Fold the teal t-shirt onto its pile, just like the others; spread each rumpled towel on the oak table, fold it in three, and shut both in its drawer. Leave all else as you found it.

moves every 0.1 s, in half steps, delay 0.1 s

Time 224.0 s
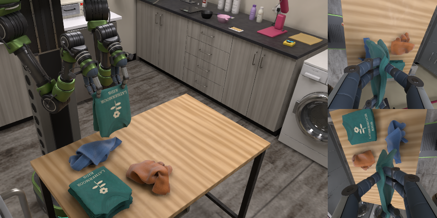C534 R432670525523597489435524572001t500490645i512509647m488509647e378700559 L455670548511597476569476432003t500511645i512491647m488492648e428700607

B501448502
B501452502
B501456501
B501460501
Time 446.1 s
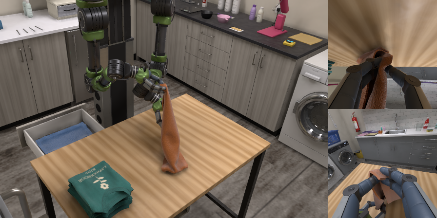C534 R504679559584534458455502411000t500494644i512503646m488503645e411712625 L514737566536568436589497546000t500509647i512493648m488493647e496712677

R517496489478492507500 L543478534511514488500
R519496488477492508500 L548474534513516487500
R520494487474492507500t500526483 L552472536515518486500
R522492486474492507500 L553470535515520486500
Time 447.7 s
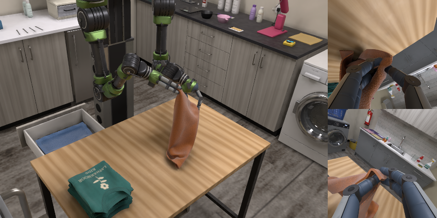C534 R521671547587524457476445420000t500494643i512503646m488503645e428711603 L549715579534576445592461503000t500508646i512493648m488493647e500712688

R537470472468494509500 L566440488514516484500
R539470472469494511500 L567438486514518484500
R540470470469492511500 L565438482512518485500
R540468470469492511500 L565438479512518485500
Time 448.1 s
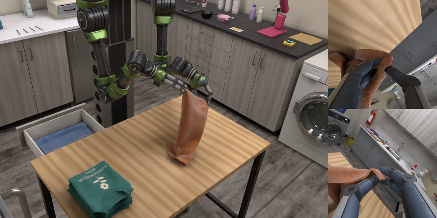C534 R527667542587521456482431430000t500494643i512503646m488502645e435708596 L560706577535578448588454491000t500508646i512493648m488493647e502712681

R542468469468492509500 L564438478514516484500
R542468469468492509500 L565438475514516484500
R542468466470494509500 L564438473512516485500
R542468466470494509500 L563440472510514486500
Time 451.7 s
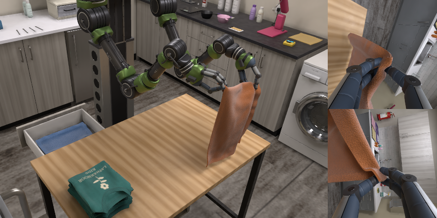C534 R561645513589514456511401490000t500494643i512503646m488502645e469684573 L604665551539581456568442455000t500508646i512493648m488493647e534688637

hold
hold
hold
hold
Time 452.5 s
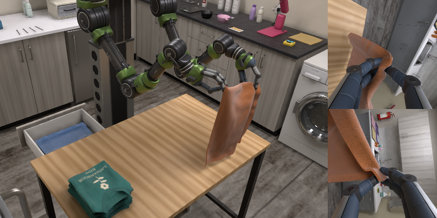C534 R561645513589514456511401490000t500494643i512503646m488502645e469684573 L604665551539581456568442455000t500508646i512493648m488493647e534688637

hold
hold
hold
hold
hold
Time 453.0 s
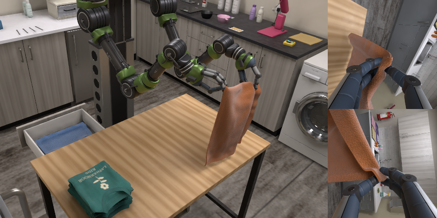C534 R561645513589514456511401490000t500494643i512503646m488502645e469684573 L604665551539581456568442455000t500508646i512493648m488493647e534688637

hold
hold
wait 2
R506498491 L507498493499500498500
R518496479499500498500 L518496479496500498500
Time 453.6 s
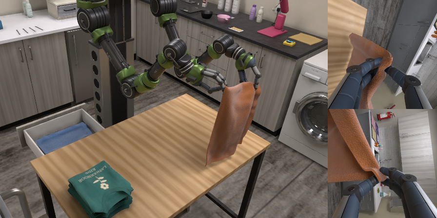C534 R561645513589514456511401490000t500494643i512503646m488502645e469684573 L604665551539581456568442455000t500508646i512493648m488493647e534688637

R533496462 L533496462494500494500
R546496449498500497500 L543496449491500494500
R552498440 L552498440490500492500
R554502437498500497500 L554502437490500492500
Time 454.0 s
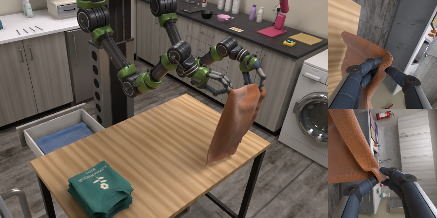C534 R566645507589513456510401491000t500494643i512503646m488502645e471681571 L609665545541578454566439457000t500508646i512493648m488493647e536686635

R554508437498500497500 L554508439489500490500
R551516439498500497500 L552518440489500490500
R547526444 L548528445489500490500
R544538450 L544538450490500492500
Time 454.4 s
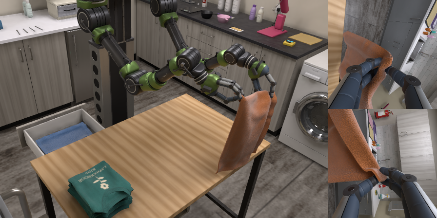C534 R575647496589511456508401492000t500494643i512503646m488502645e474674566 L618667534545574450564434460000t500508646i512493648m488493647e539681632

R538550456 L537550457491500494500
R532558465 L531558466494500494500
R520564475 L520564475494500494500
R510570486 L512568485
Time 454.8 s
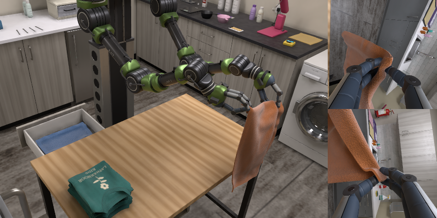C534 R582655489589511456508401492000t500494643i512503646m488502645e475670564 L625675527547570447561430463000t500508646i512493647m488493647e541678630

R500574500 L501572497499500498500
R490576511499500503500 L493570507501502502500
R481574522500500504500 L485568517505500504500
R473572532502500506500 L478566526506500506500
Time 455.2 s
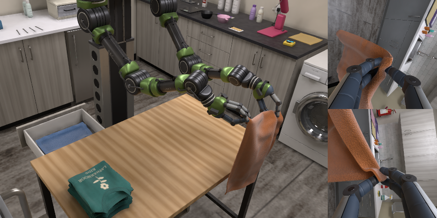C534 R582667488589511456509401492000t500494643i512503646m488502645e474674565 L625686526548570446561430463000t500508646i512493647m488493647e540680631

R464566540503500505500 L471558533507500507500
R458562546503500505500 L467554538510500508500
R453556552503500505500 L462548541512500511500
R450552559502500506500 L460544545512500511500
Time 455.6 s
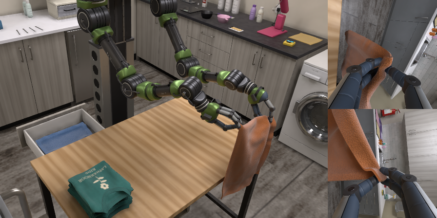C534 R577678494589515456512401490000t500494643i512503646m488502645e469682570 L621696531545574450564434460000t500508646i512493647m488493647e537685635

R446548563503500508500 L458540549513500513500
R442544566503500508500 L456534550515500512500
R439542568504500507500 L455530553515500512500
R437540569504500507500 L451528553516500514500
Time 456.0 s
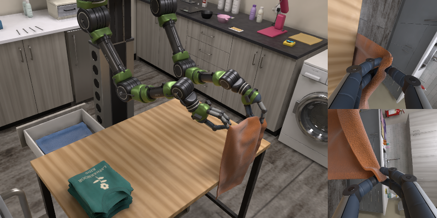C534 R568686504588519457516402489000t500494643i512503646m488502645e462691577 L615703539540580455568441456000t500508646i512493648m488493647e533691640

R436540570504500507500 L452526555516500514500
R437540572503500508500 L450526556517500515500
R437540572504500509500 L450524556517500515500t500476487
R436540574504500509500 L449522557517500515500
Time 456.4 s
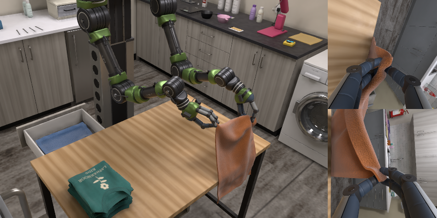C534 R558693515587523457520403487000t500494643i512503646m488502645e454699585 L607707547534586462572451451000t500508646i512493648m488493647e530695644

R435540573504500509500 L447522558517500515500
R433540574504500509500 L447520558517500515500
R433540574505500508500 L447520558517500515500
R433540574505500508500 L447518558517502515500
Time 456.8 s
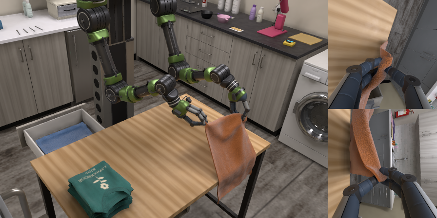C534 R548699526586529457525404484000t500494643i512503646m488502645e445705594 L599711556526592470576461447000t500508646i512493648m488493647e527698648

R435542573505500508500 L445520559517502515500
R435542573504500509500 L445518559517500515500
R435542573504500509500 L444518560517500515500
R435540573504500509500 L444516560518500517500
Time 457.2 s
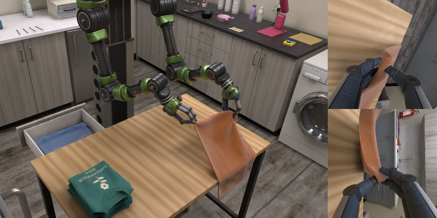C534 R538706538584534458529406482000t500494643i512503646m488502645e435710602 L590714565519596479578472444000t500508646i512493648m488493647e523701653

R436540574505500508500 L444516560520500516500
R435540573505500508500 L445514559520500516500
R435540573505498508500 L445516559521500518500
R435540573504498509500 L445516559519500519500
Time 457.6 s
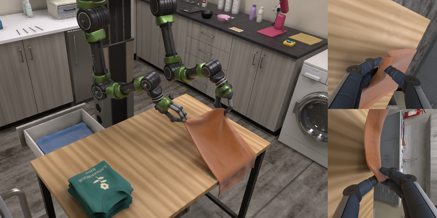C534 R528713549582539459534408479000t500494643i512503646m488502645e425712611 L581717575510599488580485442000t500507646i512493648m488492647e521704656

R435540573504500509500 L446516561519500519500
R437540572503500508500 L446516561519500519500
R437540572504500507500 L445514559520500516500
R437540569504500507500 L445514559520500516500
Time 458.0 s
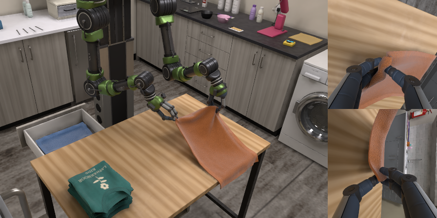C534 R518720560580544460538410478000t500494643i512503646m488502645e413712619 L573720584501600499581499441000t500507646i512492648m488492647e518705659

R437540569505500508500 L445514559520500516500
R441538567504500509500 L449512557518500517500
R446534563503500508500 L451512553518500517500
R450532559503498508500 L455512548517500515500
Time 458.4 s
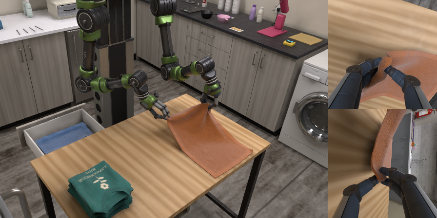C534 R508726571578548461542413475000t500494643i512503646m488502645e400710625 L564722594492599509580512441000t500507646i512492648m488492648e516707663

R454528551504498507500 L459510543516500514500
R460524545 L466510539512500511500
R468520535502500503500 L473506532510500508500
R475516528502500503500 L479504523507500507500
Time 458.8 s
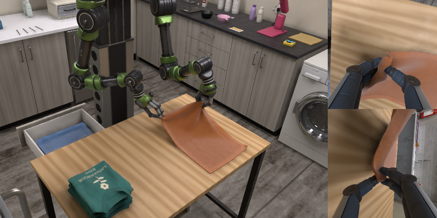C534 R501731579577552462545414474000t500494643i512503646m488502645e390708628 L558724601485597517579522443000t500507646i512492648m488492648e514708665

R485510517 L486502516
R492504510
hold
hold
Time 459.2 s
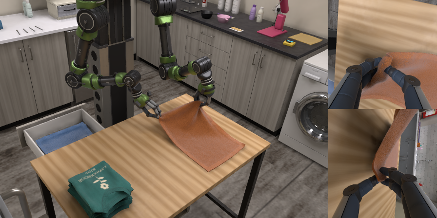C534 R499732582576553463546415473000t500494643i512503646m488502645e386706628 L556725603483597519579525443000t500507646i512492648m488492648e513709667

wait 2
R494502509500498500500 L494500506501500502500
R488506515500496500500 L490502511504500502500
R481510522498492501500 L485502517
R477512527499488503500 L481502522505500504500
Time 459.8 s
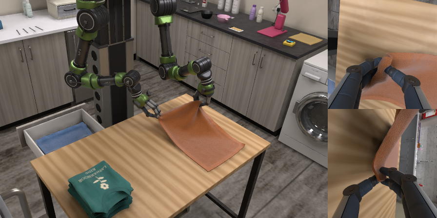C534 R498733583577553464546415474000t500494643i512503646m488502645e385706628 L555725604482596520578526444000t500507646i512492648m488492648e513709667

R473512532499486503500 L480502525506500506500
R471514533501486502500 L480504527506500506500
R471516533501486502500 L480504527506500506500
R471516533501486502500 L478504528506500506500
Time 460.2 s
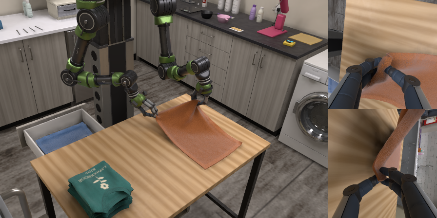C534 R494735587578554469549416477000t500494643i512503646m488502645e380704630 L552726607480595523578530445000t500507646i512492648m488492648e512709669

R471514533501484502500 L478504528506500506500
R469514534501484502500 L478504528506500506500
R469514534501484502500 L478504528506500506500
R471516536499486503500 L480504527506500506500
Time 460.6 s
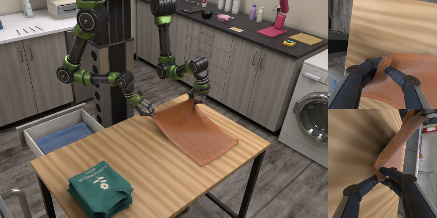C534 R490738593580555476552416481000t500494643i512503646m488502645e374701632 L548726612477594526577534446000t500507646i512492648m488492648e510710671

R472514534498486501500 L478502526506500506500
R473514532498486501500 L480502525506500506500
R477512527500488500500 L484502522506500506500
R481510522501490502500 L486502519
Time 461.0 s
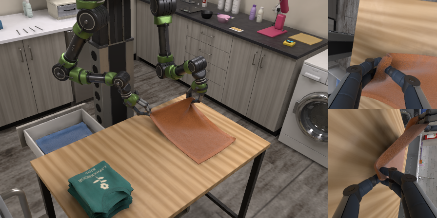C534 R486740598581555482553417485000t500494643i512503646m488502645e368697632 L545727616474592529576538447000t500507646i512492648m488492648e509711674

L491502513504500502500
hold
hold
R497500502
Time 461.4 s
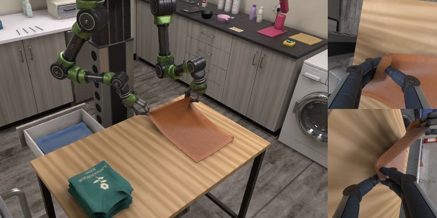C534 R484741600582556485554417487000t500494643i512503646m488502645e366696633 L544728617473591531575540447000t500507645i512492648m488492648e508711675

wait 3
R498500504 L496500505
R495502508500502500500 L494502509
R492504510 L489508512
R490506511500504500500 L486510516501500502500
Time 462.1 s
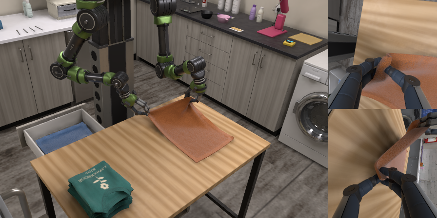C534 R484741600581556485554417486000t500494643i512503646m488502645e365695632 L543728618473591531575540448000t500507645i512492648m488492648e508711675

R490508511500504500500 L485514517
R491510513500504500500 L486516516502502503500
R494510509500506500500 L489518512
R495508508 L489520509
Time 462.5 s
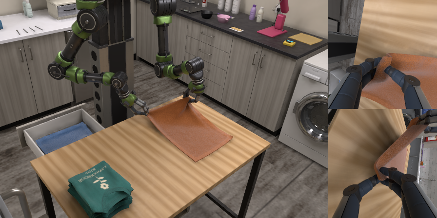C534 R482743602581556483554417485000t500494643i512503646m488502645e363694630 L541730620472591531575541448000t500507645i512492648m488492648e506712678

R496508505500506500500 L493520507501500502500
R498506504 L494520506501500502500
R499504503499506498500 L497518502
R503502501499506498500 L500518500501500502500
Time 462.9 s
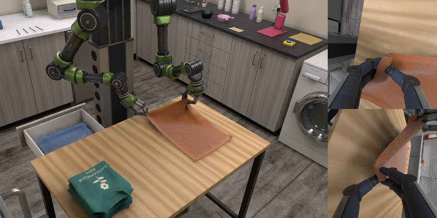C534 R482744602581556481554417483000t500494643i512503646m488502645e362694627 L540733621472590532574542447000t500507645i512492648m488492648e505712680

R507502496500508500500 L506518494
R511502491500508500500 L510520489501500502500
R516502485500508500500 L514518481501500502500
R519500481500506500500 L516518478
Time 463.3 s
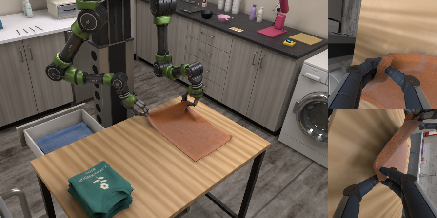C534 R482745602580556478553417482000t500494643i512503646m488502645e362694625 L541736620471590533574543448000t500507645i512492648m488492648e505712680

R522500479500506500500 L518518476501500502500
R522500479500508500500 L518520476
R520502480 L519520478
R519502481498508501500 L519520478
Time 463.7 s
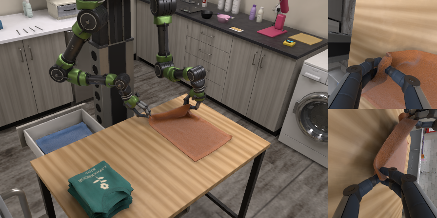C534 R486745598579556475552417480000t500494643i512503646m488502645e366697627 L543739617470589534573544448000t500506645i512492648m488492648e507711677

R520502483 L518520479
R520502483500506500500 L518520479501500502500
R520502483500506500500 L516520480
R519502481500506500500 L517520482
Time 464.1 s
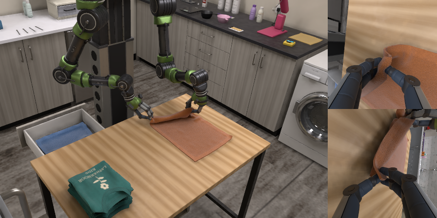C534 R489745595578556472551417478000t500494643i512503646m488502645e371700627 L546743613470589534573545448000t500506645i512492648m488492648e509711674

R518502484500506500500 L515518483
R515500486500506500500 L515516486
R512500490 L511512488500500500500
R509500492 L507510493
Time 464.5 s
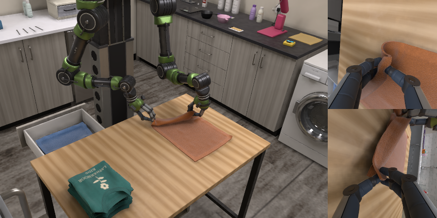C534 R492746592577556469551417476000t500494643i512503646m488502645e375702628 L549746610469589535573546449000t500506645i512492648m488492648e510710671

L504506495
hold
hold
hold
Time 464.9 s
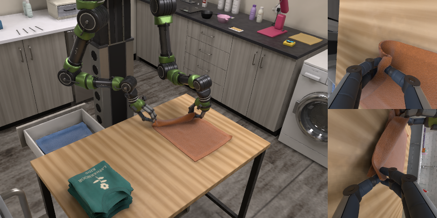C534 R493746591577556469550417476000t500494643i512503646m488502645e376702628 L550747609469588535573546449000t500506645i512492648m488492648e511710670

Lt500478488m500519491
Lt500488493i500511494m500510494
Lt500507499i500494498m500494498
Lt500520500i500482498m500483499
Lt500523501i500480499m500481500
Lt500519501i500483500m500483500
Lt500508500i500492500m500492500
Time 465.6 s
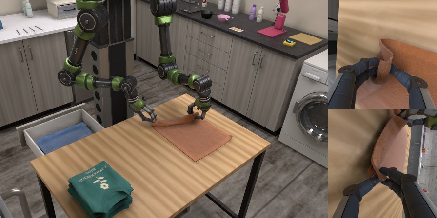C534 R493746591577556469550417476000t500494643i512503646m488502645e376702628 L550747609469589535573546449024t500521645i512480646m488480647e511710670

Lt500501500i500498500m500498500
hold
Li500501500
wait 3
L500494500
L501488502499500498500
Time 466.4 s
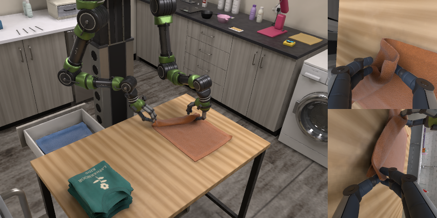C534 R493746591577556469550417476000t500494643i512503646m488502645e376702628 L550747609469588535573546449038t500528646i512473646m488473647e511710670

L503482501497500495500
L504476502494498494500
L504472502494498494500
L503468505493498493500
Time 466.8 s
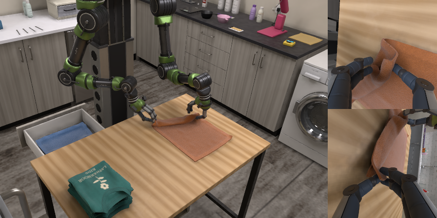C534 R493746591577556469550417476000t500494643i512503646m488502645e376702628 L551745608471590533574543448038t500528646i512473646m488473647e511710670

L504466507492498491500
L504464509487498487500
L501462513483498485500
L500460519482498483500
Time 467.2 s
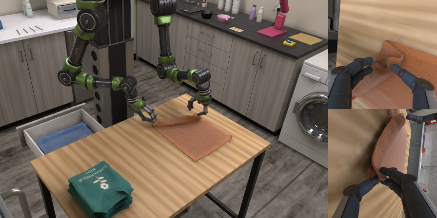C534 R493746591577556469550417476000t500494643i512503646m488502645e376702628 L552739609475593528577536447038t500528646i512473646m488473647e510710672

L500456526482496483500
L500456529482496483500
L498460527485496484500
L499468524487498487500
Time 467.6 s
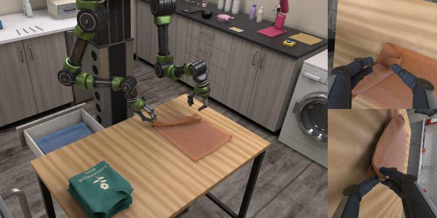C534 R493746591577556469550417476000t500494643i512503646m488502645e376702628 L552733612484597517580523445038t500528646i512473646m488473647e507711678

L497480518
L499488510
hold
hold
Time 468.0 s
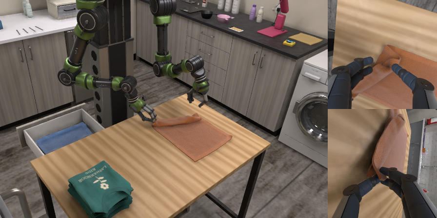C534 R493746591577556469550417476000t500494643i512503646m488502645e376702628 L552730615488598513582517445038t500528646i512473646m488473647e504712682

hold
L499498503498494501500t500495500i500504500m500504500
L502500506496486505500i500505500m500505500
L504500509491476508500t500495500m500505500
L505500511489470512500t500496500i500505500m500505500
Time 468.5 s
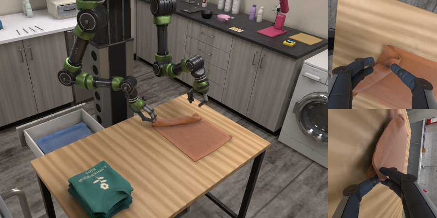C534 R493746591577556469550417476000t500494643i512503646m488502645e376702628 L552730615487598512583517447033t500525646i512475646m488475647e504712682

L508498512487464513500t500494498i500503499m500504499
L508498512486462516500t500498500i500502500m500502500
L509498513486460516500t500494498i500504499m500504499
L507500515486458516500t500502501i500501501m500500501
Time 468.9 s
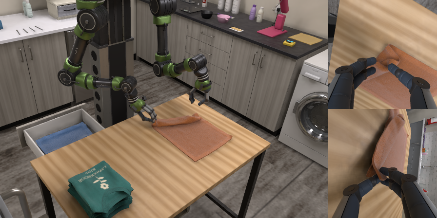C534 R493746591577556469550417476000t500494643i512503646m488502645e376702628 L553730616479598502590520461023t500520645i512479646m488480646e504712683

L507500515486458516500
L508500512486458516500t500503501
L508500512486458516500
L508500512488458515500
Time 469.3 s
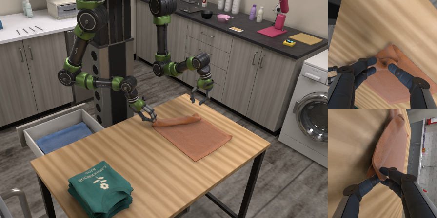C534 R493746591577556469550417476000t500494643i512503646m488502645e376702628 L554730618471595489594526481024t500521645i512480647m488480647e504712685

L508502512488458515500
L508502512489458516500
L506502510489458516500
L508502509488458518500
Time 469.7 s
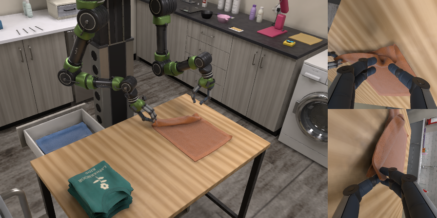C534 R493746591577556469550417476000t500494643i512503646m488502645e376702628 L555730619467591476594534501024t500521645i512480647m488480647e503712686

L508502509489458516500
L507502507489458516500
L506504506490458518500
L506504506490458518500
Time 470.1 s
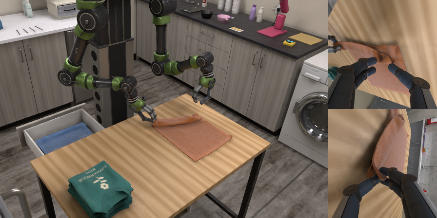C534 R493746591577556469550417476000t500494643i512503646m488502645e376702628 L557730620466586462588543519024t500521645i512480647m488480647e502712688

L505506504490458518500
L504506502491458520500
L504508502491458520500
L503510501492458522500
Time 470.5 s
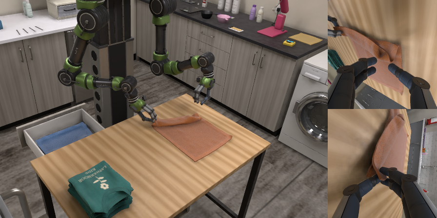C534 R493746591577556469550417476000t500494643i512503646m488502645e376702628 L558731620468580450577553536024t500521645i512480647m488480647e500712689

L502516499494460520500
L503520498495460522500
L502524496498462523500
L502526496499464524500
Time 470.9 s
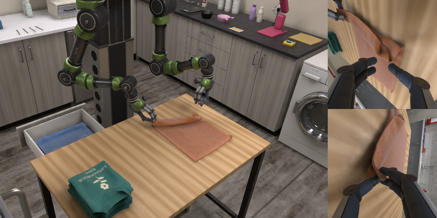C534 R493746591577556469550417476000t500494643i512503646m488502645e376702628 L558733620471575440560563549024t500521645i512480647m488480647e499712690

L500530493501466523500
L500532493502468522500
L498534489504470521500
L498532489503474519500
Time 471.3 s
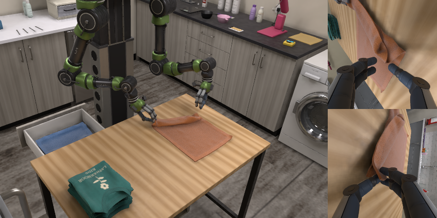C534 R493746591577556469550417476000t500494643i512503646m488502645e376702628 L559738618474571435541569559024t500521645i512480647m488480647e498712690

L498526489504480517500
L497520492503486512500
L497512495
hold
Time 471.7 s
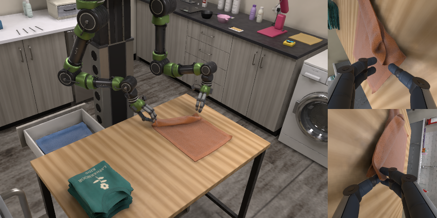C534 R493746591577556469550417476000t500494643i512503646m488502645e376702628 L559742617475570433526572565024t500521645i512480647m488480647e499712690

hold
hold
hold
L499502498
L500506496
